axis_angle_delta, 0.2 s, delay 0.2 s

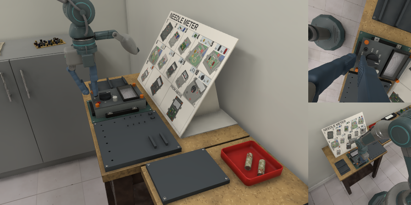R 501 -54 62, 0 0 -100, 98 -22 0, 10. Base. Camera 282 -766 431, 46 73 -50, 84 -55 -3

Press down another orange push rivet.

position: 1.1 4.8 -0.8; rotation: 0.98 0.11 0.17 0.2
base: 0.0 0.0 0.0
